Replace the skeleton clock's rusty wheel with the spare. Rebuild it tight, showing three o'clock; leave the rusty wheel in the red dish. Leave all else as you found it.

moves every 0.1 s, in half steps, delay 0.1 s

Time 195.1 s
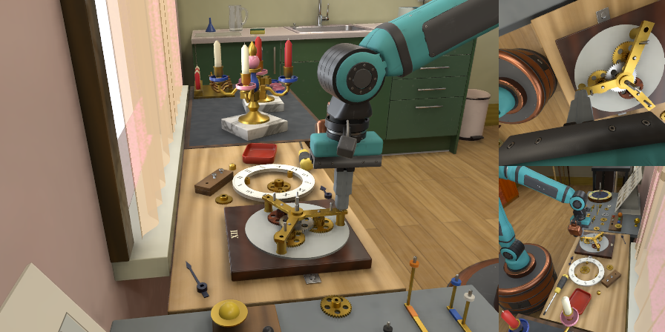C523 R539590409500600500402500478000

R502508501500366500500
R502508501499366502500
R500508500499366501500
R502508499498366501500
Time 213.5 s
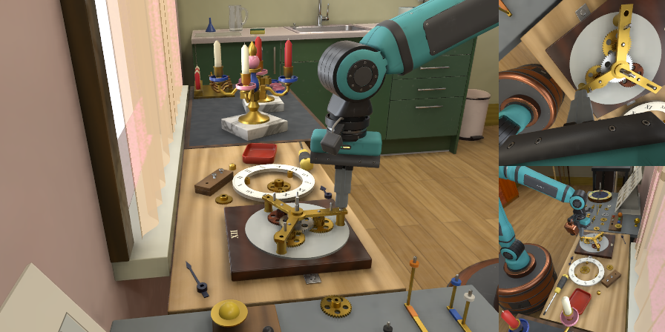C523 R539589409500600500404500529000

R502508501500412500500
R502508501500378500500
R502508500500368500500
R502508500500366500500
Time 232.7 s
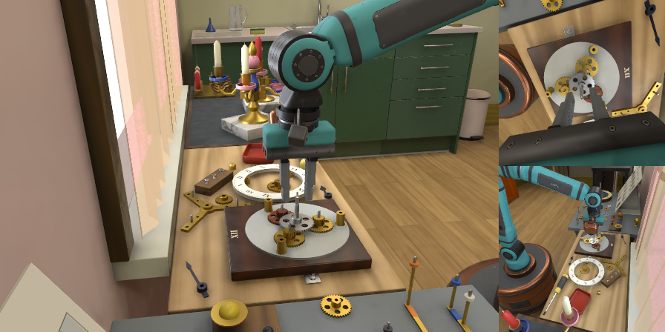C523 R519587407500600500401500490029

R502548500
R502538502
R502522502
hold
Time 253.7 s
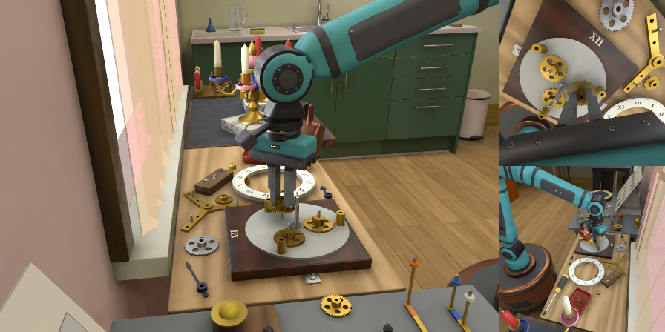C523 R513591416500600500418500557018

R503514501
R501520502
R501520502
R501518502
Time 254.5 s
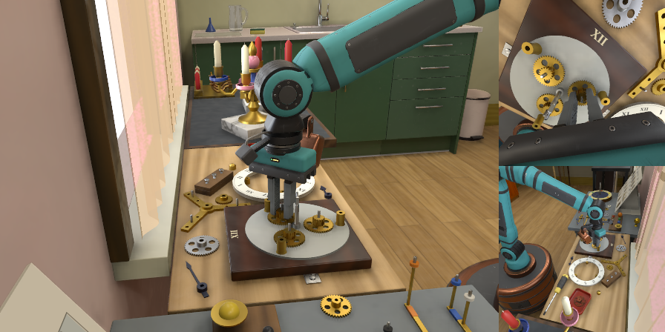C523 R513597416500600500418500557018

R501500502500500500512
hold
hold
R503496501
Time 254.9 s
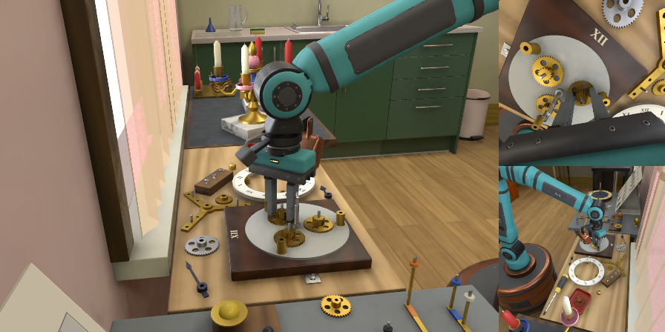C523 R513597416500600500418500557030

hold
hold
hold
R501484502
R501470502
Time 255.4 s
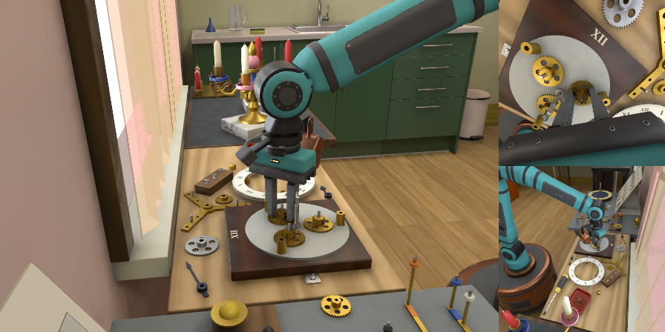C523 R513597416500600500418500557030

R503456501
R503450501
R503448501
R501448502
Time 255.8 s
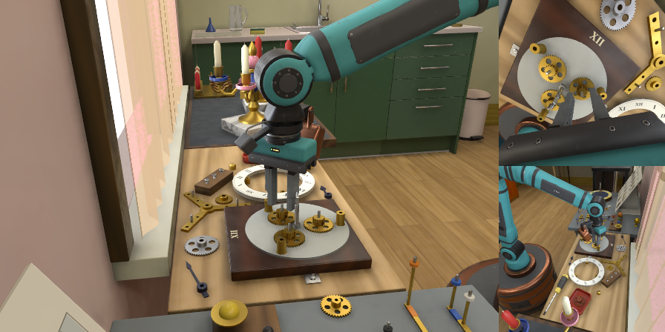C523 R513590416500600500418500557030

R501446502
R497446499500496500500
R475454493500486500500
R447466483500474500500
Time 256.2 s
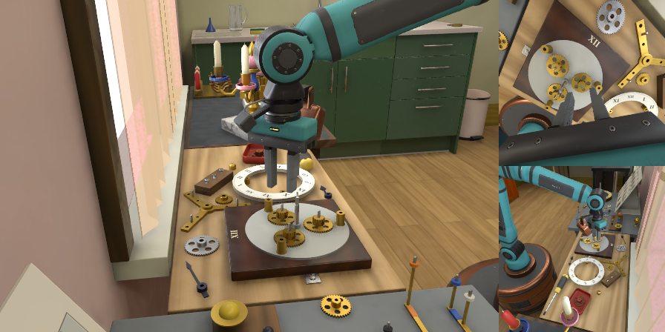C523 R513581415500600500417500556030

R415480472500462500500
R393492463500452500500
R382502461500448500500
R383514461500448500500
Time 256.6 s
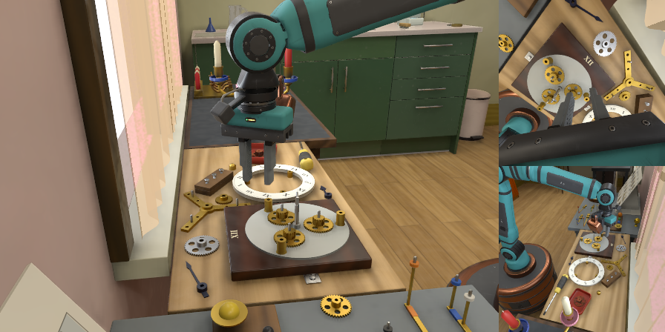C523 R500577411500600500407500538030

R399534466501450502500
R420552473498454502500
R449562483498462502500
R473562492498470500500
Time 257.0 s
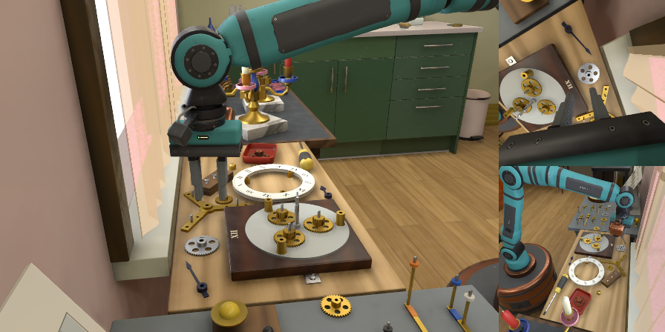C523 R479584404500600500400500504030

R490550498500478502500
R498536500500486502500
R502518500
R502506500500498500500
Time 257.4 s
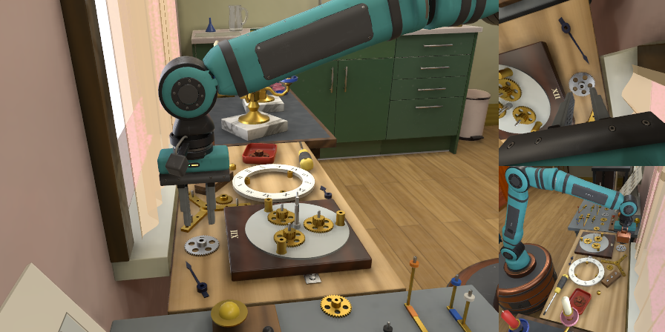C523 R477593403500600500400500491030

hold
R502498502
hold
hold
hold
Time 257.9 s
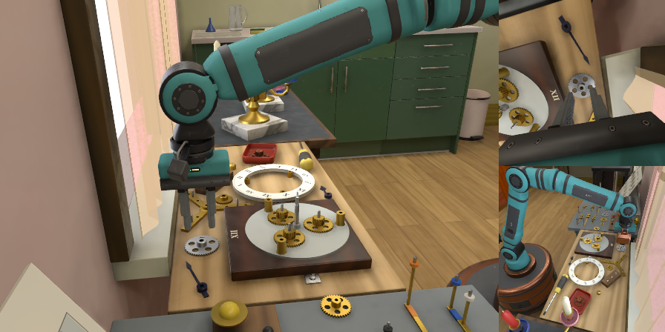C523 R477594403500600500400500490030

hold
R502496502
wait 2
R502512500
R502528500
R502542500
R502540502
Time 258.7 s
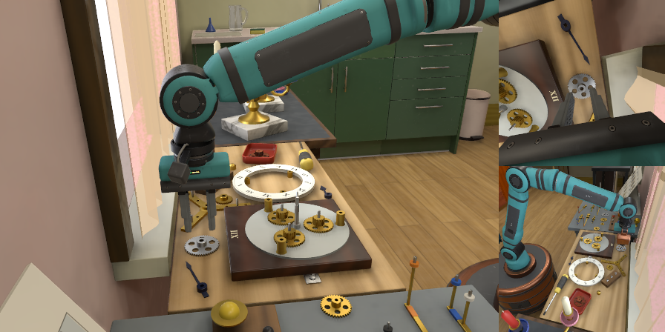C523 R477597403500600500400500490030

R504528502
R502514502
R502504500
R502500500
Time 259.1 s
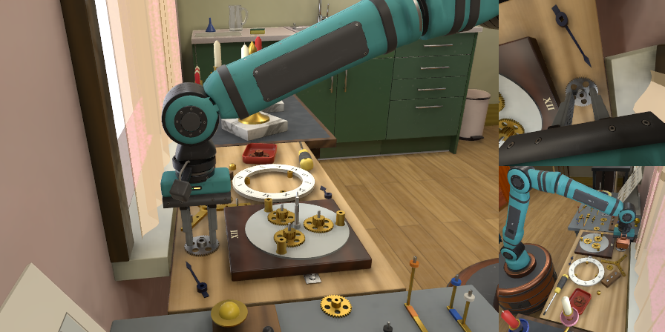C523 R477603404500600500400500490030

hold
hold
hold
R502496502500500500470
hold
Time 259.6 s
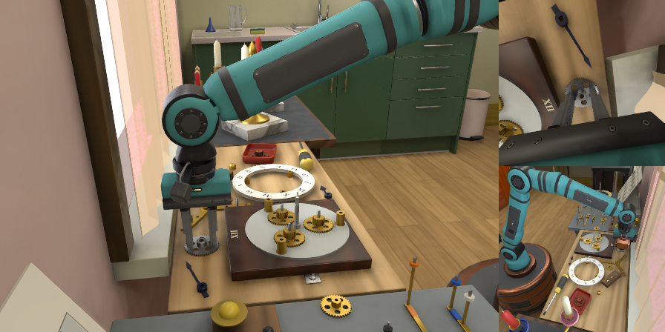C523 R477603403500600500400500490030

hold
hold
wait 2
R502484500
R502472500
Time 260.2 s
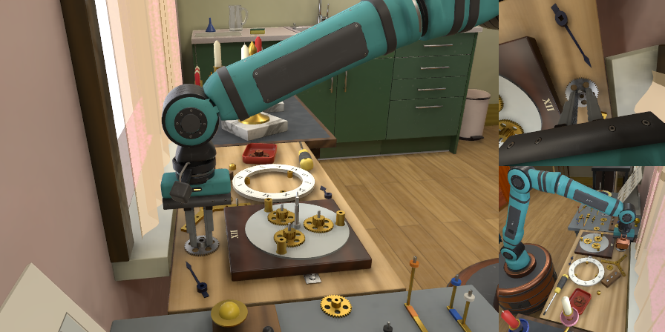C523 R477603404500600500400500490016

R502458500
R504450500
R504436500
R510424503
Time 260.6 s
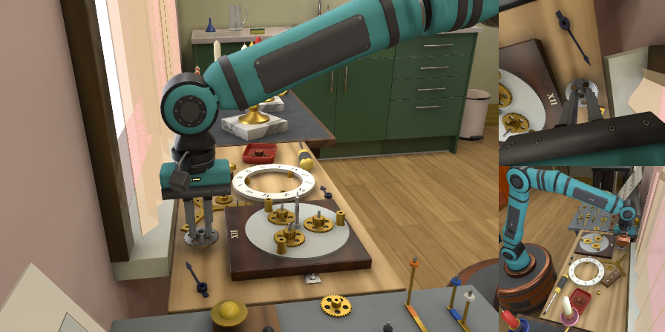C523 R477596403500600500400500490016

R528410505
R550404507
R579416510
R599442512
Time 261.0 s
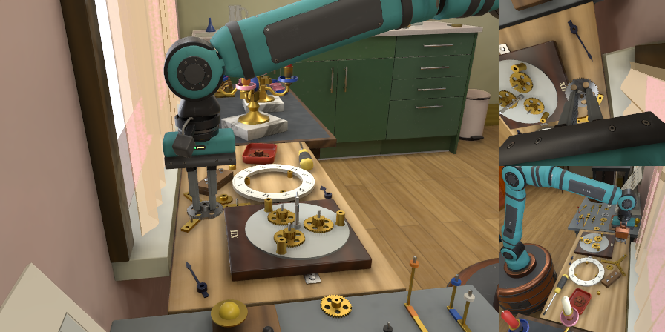C523 R482581404500600500400500490016

R615468513
R619486512
R613496511
R599498512
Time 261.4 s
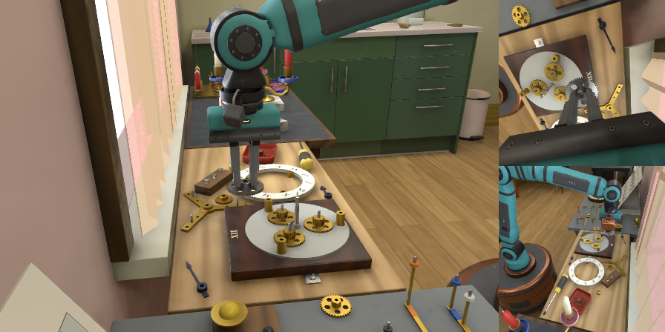C523 R500576406500600500400500490016

R583500510
R567502509
R548506507
R530508505
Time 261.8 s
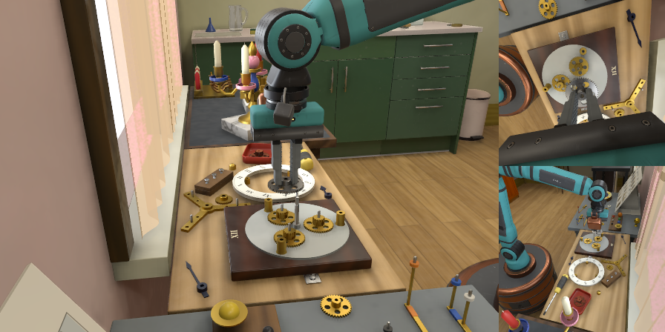C523 R516576408500600500400500490016

R516506502
hold
hold
hold
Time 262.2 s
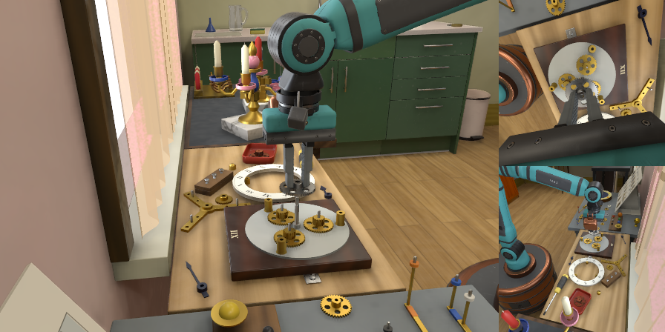C523 R519578408500600500400500490016

R502506502
R502516502
R502524502
R502522500
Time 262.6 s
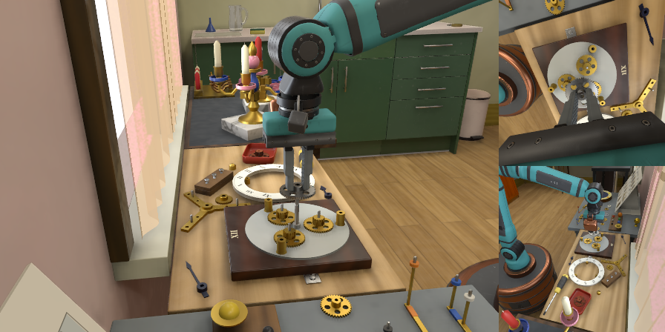C523 R519581408500600500400500490016

R502514500
hold
R502498502
hold
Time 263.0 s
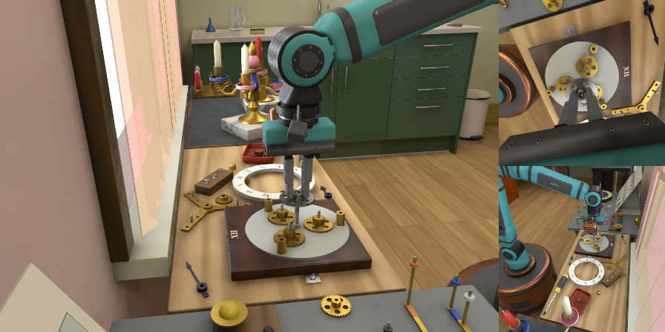C523 R519583408500600500400500490016

hold
R502514500
R502532500
R502546500
R502544502
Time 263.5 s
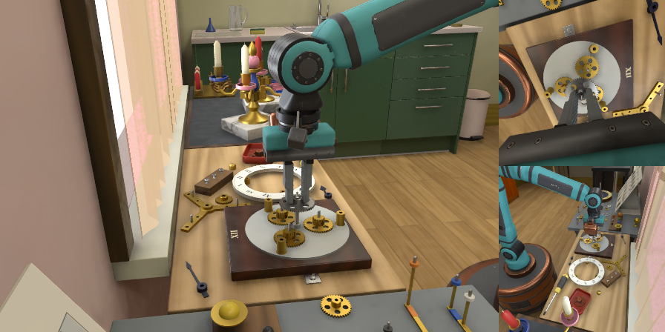C523 R519588408500600500400500490016

R502534502
R502526502
R502520502
R502516502
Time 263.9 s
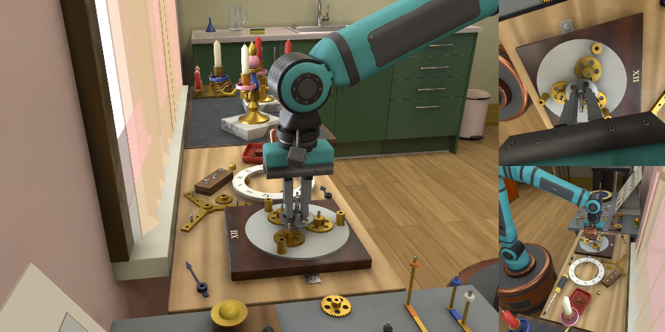C523 R519593408500600500400500490016

hold
R502502502
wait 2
R502498502500500502513
hold
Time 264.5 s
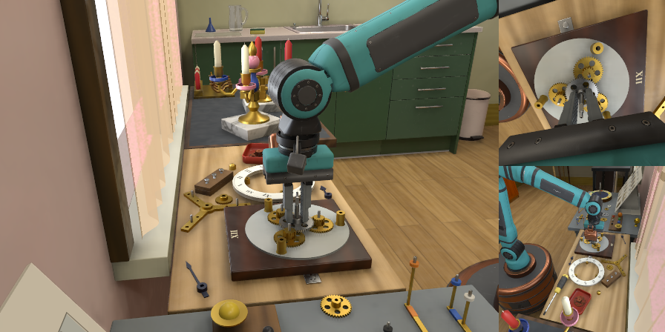C523 R519595408500600500400500490016

hold
R502498500
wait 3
R502480500
R502462500
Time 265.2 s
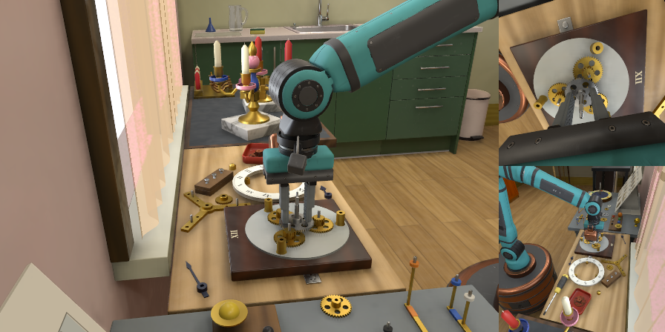C523 R519595408500600500400500490029

R502446500
R502440502
R502436502
R500438504
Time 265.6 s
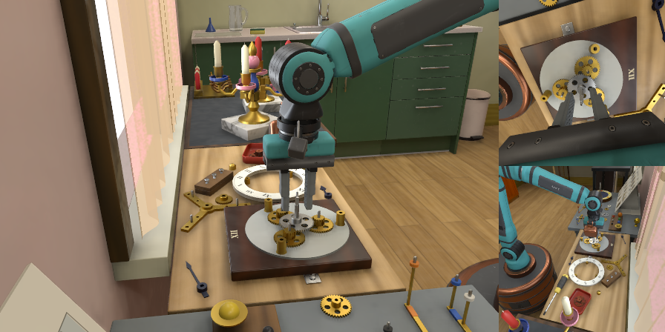C523 R519586408499600500400499490029

R480448516
R457464532500500500504
R429478549
R412488562
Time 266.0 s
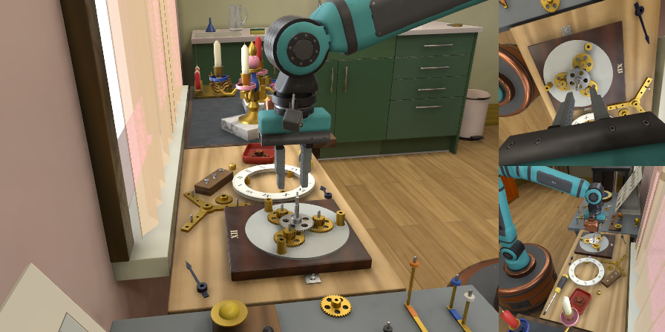C523 R514578411499600500400499490033

R401494569
R398498572500500500500
R398500572
R401502569
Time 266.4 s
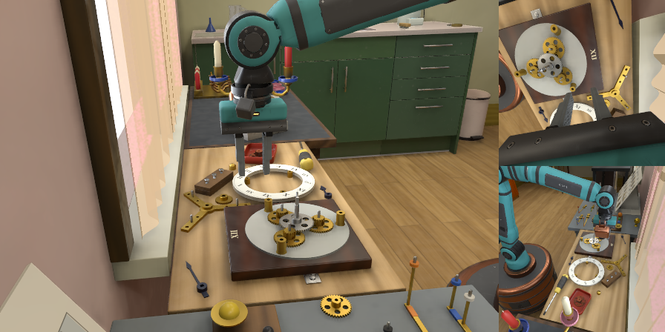C523 R496577423500600500400500490033

R410512561
R424522555
R444534541
R463540529
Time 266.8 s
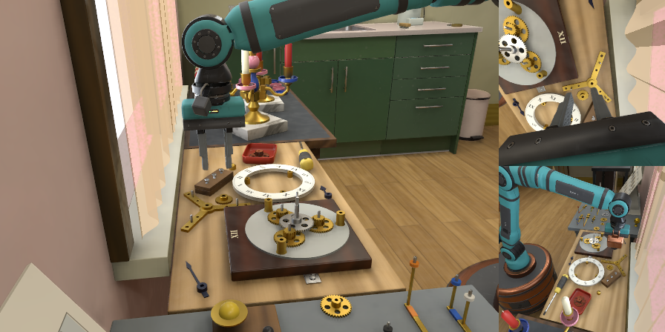C523 R480580434500600500400500490033

R482538514
R495530506
R500516502
R502506500
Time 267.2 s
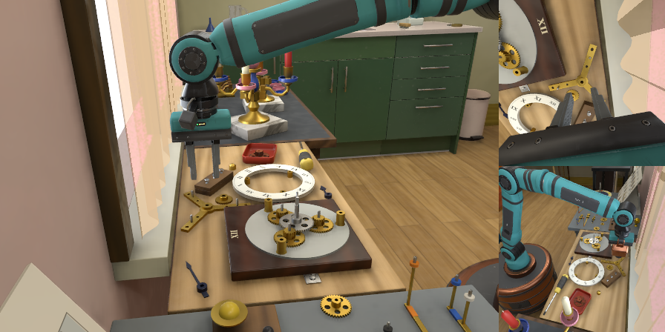C523 R476586436500600500400500490033

hold
R502498500
hold
R502500502
R502514500
